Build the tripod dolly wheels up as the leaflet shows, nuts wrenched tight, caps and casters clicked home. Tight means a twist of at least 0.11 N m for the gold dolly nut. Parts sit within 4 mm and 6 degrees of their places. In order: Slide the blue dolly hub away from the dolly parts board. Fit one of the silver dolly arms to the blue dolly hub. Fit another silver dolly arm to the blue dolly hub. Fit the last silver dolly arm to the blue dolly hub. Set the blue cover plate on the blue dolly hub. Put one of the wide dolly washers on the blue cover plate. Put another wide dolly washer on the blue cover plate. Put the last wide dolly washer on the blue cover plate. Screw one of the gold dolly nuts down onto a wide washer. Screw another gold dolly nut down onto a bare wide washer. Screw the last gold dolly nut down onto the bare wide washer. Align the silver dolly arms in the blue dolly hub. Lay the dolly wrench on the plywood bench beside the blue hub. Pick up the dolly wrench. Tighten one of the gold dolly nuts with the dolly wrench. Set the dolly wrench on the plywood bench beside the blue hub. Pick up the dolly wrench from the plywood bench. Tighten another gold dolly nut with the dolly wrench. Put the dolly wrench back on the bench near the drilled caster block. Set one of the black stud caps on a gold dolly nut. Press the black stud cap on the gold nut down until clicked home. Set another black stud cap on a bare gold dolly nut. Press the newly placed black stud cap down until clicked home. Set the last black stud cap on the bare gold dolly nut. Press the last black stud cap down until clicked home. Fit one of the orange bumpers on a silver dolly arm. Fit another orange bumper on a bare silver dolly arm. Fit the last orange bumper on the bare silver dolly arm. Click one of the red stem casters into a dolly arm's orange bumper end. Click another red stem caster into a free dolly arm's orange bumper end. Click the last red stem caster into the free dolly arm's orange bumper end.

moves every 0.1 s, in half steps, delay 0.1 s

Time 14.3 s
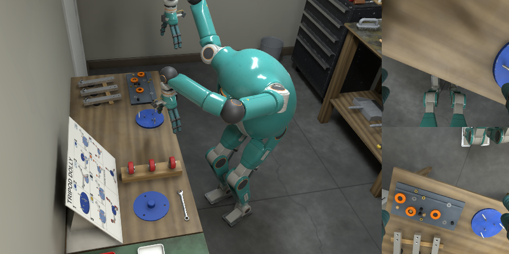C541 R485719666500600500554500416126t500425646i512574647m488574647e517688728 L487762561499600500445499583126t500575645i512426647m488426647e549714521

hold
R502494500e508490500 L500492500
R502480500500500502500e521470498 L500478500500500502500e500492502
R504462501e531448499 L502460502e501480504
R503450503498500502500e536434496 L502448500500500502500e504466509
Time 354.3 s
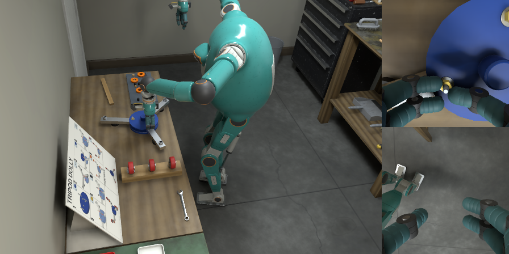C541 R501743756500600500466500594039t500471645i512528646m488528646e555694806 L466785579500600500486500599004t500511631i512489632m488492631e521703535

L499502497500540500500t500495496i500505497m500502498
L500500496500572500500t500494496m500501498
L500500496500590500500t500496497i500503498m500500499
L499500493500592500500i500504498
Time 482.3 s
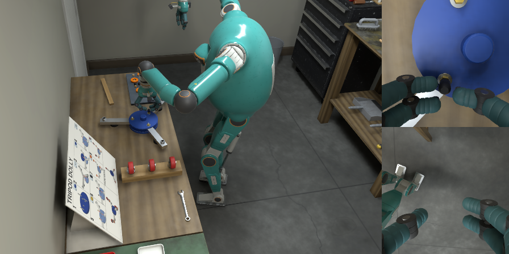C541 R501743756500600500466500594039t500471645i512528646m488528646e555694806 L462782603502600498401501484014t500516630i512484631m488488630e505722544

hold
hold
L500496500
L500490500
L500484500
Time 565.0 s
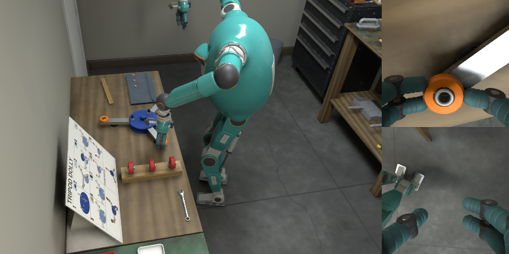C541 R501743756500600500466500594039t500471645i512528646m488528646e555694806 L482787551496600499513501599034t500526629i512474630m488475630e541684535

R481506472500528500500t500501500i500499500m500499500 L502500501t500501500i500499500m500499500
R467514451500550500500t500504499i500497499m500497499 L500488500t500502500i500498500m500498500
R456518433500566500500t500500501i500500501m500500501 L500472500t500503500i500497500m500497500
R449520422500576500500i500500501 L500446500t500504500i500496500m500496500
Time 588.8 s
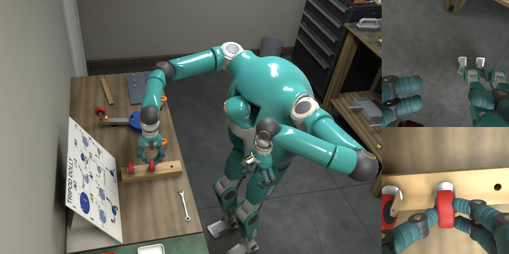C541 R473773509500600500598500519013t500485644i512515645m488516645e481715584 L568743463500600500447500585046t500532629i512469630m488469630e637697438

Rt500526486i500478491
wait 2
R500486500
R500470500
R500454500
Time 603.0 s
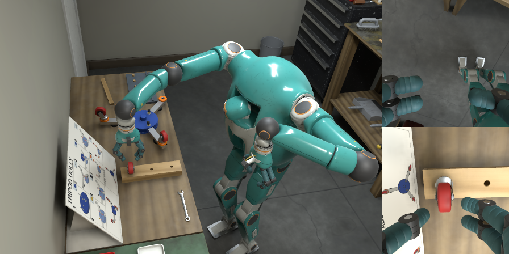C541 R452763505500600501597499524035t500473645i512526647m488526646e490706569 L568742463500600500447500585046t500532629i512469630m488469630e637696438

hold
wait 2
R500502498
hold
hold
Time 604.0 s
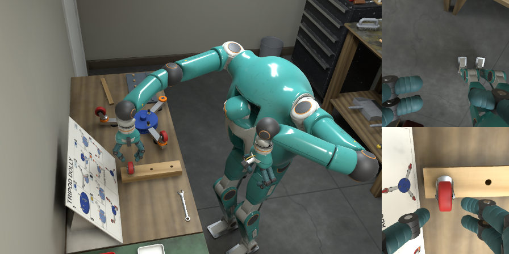C541 R452764504500600500597500523035t500474645i512526647m488526646e490707569 L568742463500600500447500585046t500532629i512469630m488469630e637696438

R498536500t500508498i500494499m500494499
R500534500t500498501i500501501m500500501
R502528500
R500516500
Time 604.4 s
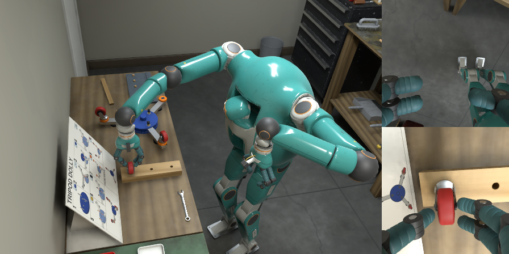C541 R452772505501600500598499520024t500480644i512521646m488521646e489711569 L568743463500600500447500585046t500532629i512469630m488469630e637696438

R500506500i500501500
Rm500501500
hold
Rt500504500i500495500m500495500
Rt500510500
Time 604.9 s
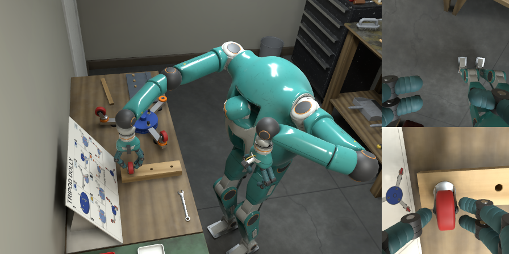C541 R452774505501600500598499520030t500476645i512523647m488523647e490712569 L568742463500600500447500585046t500532629i512469630m488469630e637696438

Rt500505500i500494500m500494500
Rt500505500i500494500m500494500
Rt500499500i500494500m500494500
Rt500507497i500496498m500496498
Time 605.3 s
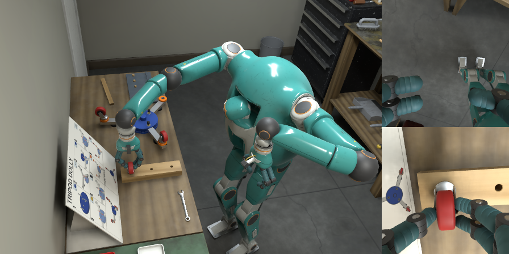C541 R452774505501600500598499520018t500482646i512517647m488517647e490712569 L568742463500600500447500585046t500532629i512469630m488469630e637696438

hold
Rt500510497i500496498m500496498
Rm500494498
Rt500509498i500493498m500493498
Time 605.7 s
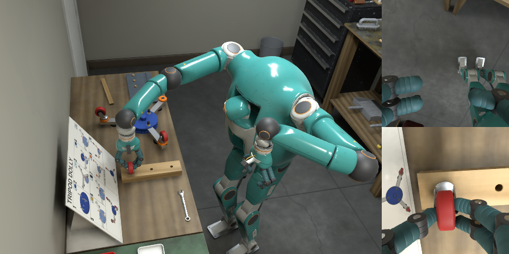C541 R452774505501600500598499520016t500484645i512517646m488517647e489712569 L568743463500600500447500585046t500532629i512469630m488469630e637697438

Rt500509497i500492498m500492498
Rt500510496m500491497
Rt500511496i500491497m500490497
hold
Rt500512495i500490496m500489496
hold
Rt500514495i500489496m500488496
Rt500515494i500488496
Rm500487495
Rt500516493i500487495m500486495
hold
Rt500518492i500486494m500485494
hold
Rt500519491i500485494m500484493
hold
R500498500t500521490i500484493m500483493
R500486500
R500468500t500522489i500482493m500481492
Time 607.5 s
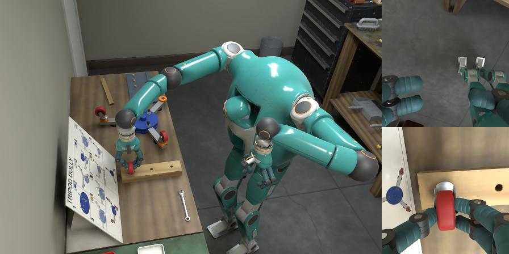C541 R452774505501600500598499520014t500485645i512516646m488516647e489712569 L568743463500600500447500585046t500532629i512469630m488469630e637696438

R500452500
R502442500t500524488i500481492m500480492
R502424502
R501408508500496500500t500525487i500480491m500479491
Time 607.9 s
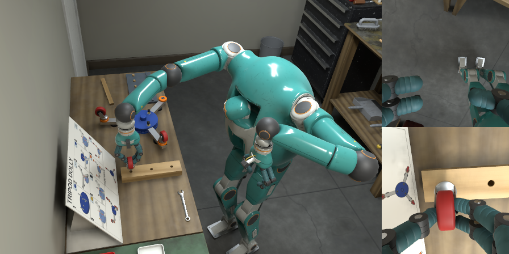C541 R452765505501600500598499520014t500485645i512516646m488516646e489707570 L568742463500600500447500585046t500532629i512469630m488469630e637696438

R506410531500484500500
R514428559500468500500t500526486i500479491m500478490
R517460584500456500500t500527486i500478491m500477490
R521484600500446500500t500528485i500478490
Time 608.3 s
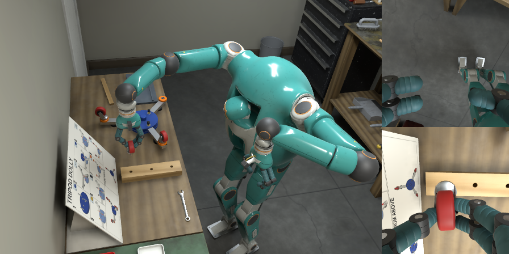C541 R453747511500600500595500532013t500485645i512516646m488516646e485698578 L568743463500600500447500585046t500532629i512469630m488469630e637696438

R524498606500442500500
R524500608500442500500
R524502608500442500500
R524502608500442500500
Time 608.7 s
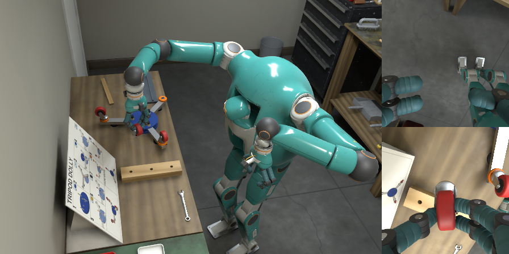C541 R458745533500600500574500567013t500485645i512516646m488516646e476697605 L568743463500600500447500585046t500532629i512469630m488469630e637696438

R522502608500442500500
R522500606500442500500
R524500606502442500500
R524500606502442500500t500527486
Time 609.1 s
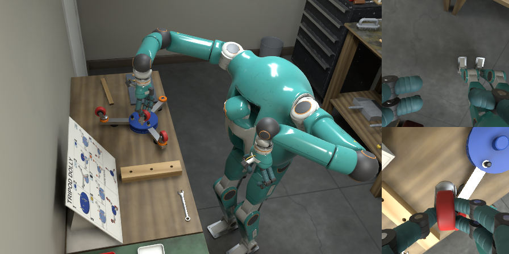C541 R463745556499600499539501592013t500485645i512516646m488516646e477698630 L568743463500600500447500585046t500532629i512469630m488469630e637696438

R524502604502442498500
R522502606500440500500e548480605
R524500606500442500500
R524498606502442500500
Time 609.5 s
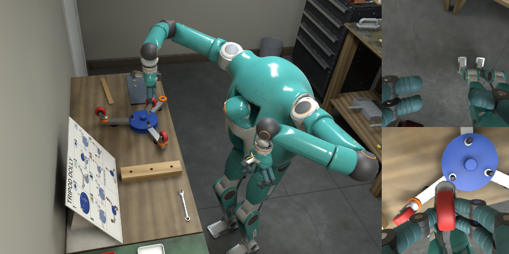C541 R468745579500600499497501600013t500485645i512516646m488516646e485695652 L568743463500600500447500585046t500532629i512469630m488469630e637697438

R524500604502442500500
R522500604500442500500
R522500604500442500500
R524498604502442500500
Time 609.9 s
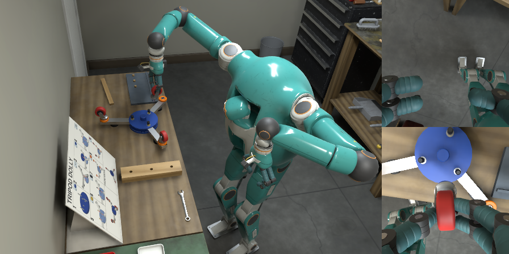C541 R473745602500600500456500590013t500485645i512516646m488516646e501689672 L568743463500600500447500585046t500532629i512469630m488469630e637696438

R524500604502442500500
R522502602500442500500
R521520596500444500500
R517540584500452500500e578482522
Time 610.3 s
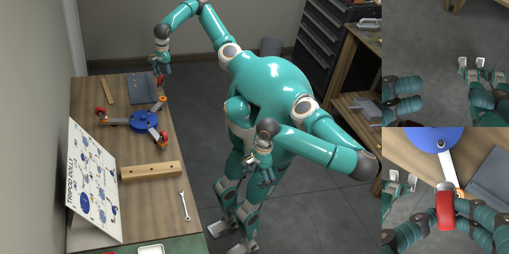C541 R478745624500600500422500563013t500485645i512516646m488516646e524680684 L568743463500600500447500585046t500532629i512469630m488469630e637696438

R512556557502468500500
R503562526502484500500
R501554506
R500542500
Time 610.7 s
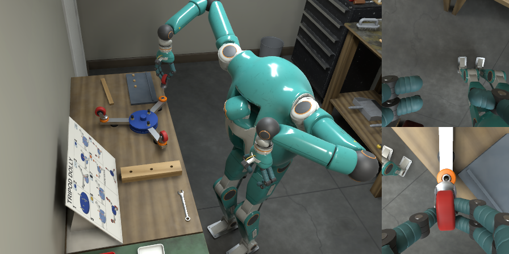C541 R481756637500600500409500542013t500485645i512516646m488516646e534677686 L568743463500600500447500585046t500532629i512469630m488469630e637697438

R500520500
R500506500
hold
hold
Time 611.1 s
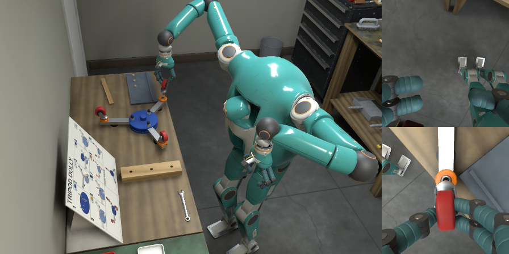C541 R481762637500600501409500542013t500485645i512516646m488516646e532678686 L568742463500600500447500585046t500532629i512469630m488469630e637696438

hold
hold
hold
R500498500
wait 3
R496504497
R493508493
R493510491
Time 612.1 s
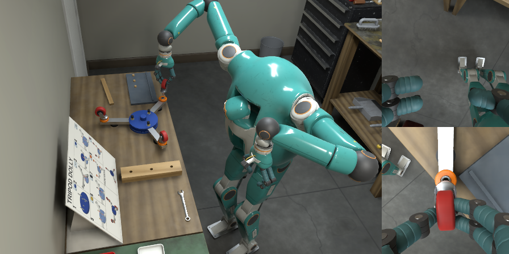C541 R481762637500600501409500542013t500485645i512516646m488516646e531678686 L568742463500600500447500585046t500532629i512469630m488469630e637697438

R495508491500502500500
R497506494
R500502498
hold
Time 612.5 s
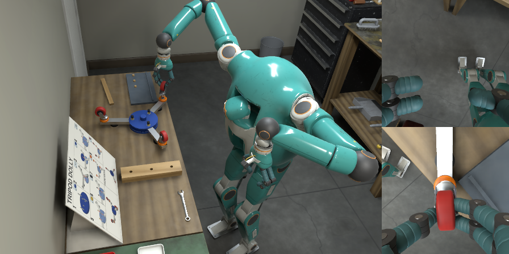C541 R480764635500600501409500542013t500485645i512516646m488516646e528679685 L568743463500600500447500585046t500532629i512469630m488469630e637697438

hold
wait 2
R500504500
R502508500
R502512500
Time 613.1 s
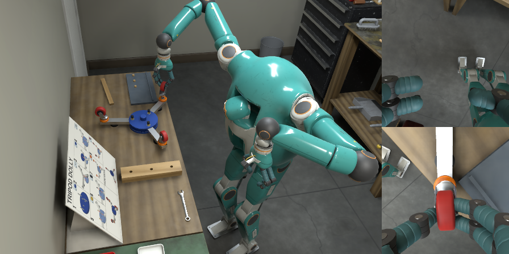C541 R480765635500600501409500542013t500485645i512516646m488516646e528679685 L568743463500600500447500585046t500532629i512469630m488469630e637697438

R500512500
R500512500
R500510500
R500510500
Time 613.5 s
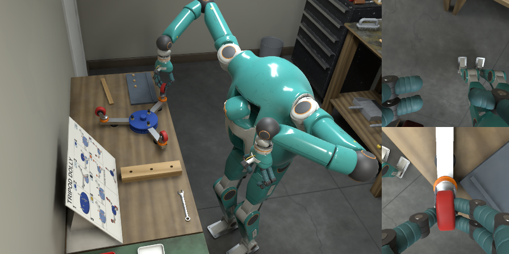C541 R480767635500600501409500542013t500485645i512516646m488516646e527679685 L568743463500600500447500585046t500532629i512469630m488469630e637697438

R500512500
R500512500
R500510500
R500510500
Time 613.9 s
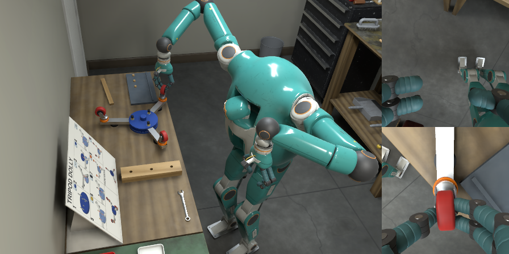C541 R480770635500600501409500542013t500485645i512516646m488516646e526679685 L568743463500600500447500585046t500532629i512469630m488469630e637697438

R500510500
R500508500
R500500500
hold
hold
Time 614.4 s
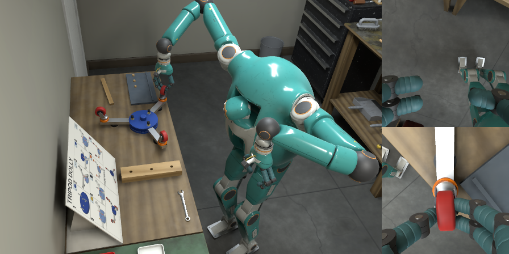C541 R480770635500600501409500542013t500485645i512516646m488516646e526680685 L568743463500600500447500585046t500532629i512469630m488469630e637697438

hold
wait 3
R500506500
R500510500
R500516500
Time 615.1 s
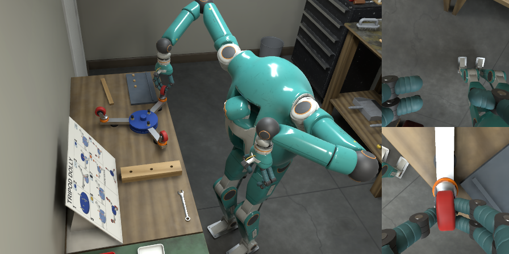C541 R480771635500600501409500542013t500485645i512516646m488516646e526680685 L568743463500600500447500585046t500532629i512469630m488469630e637696438

R500520502
R500524500t500528485i500477490
R500528500
Rt500529484i500476489m500476489
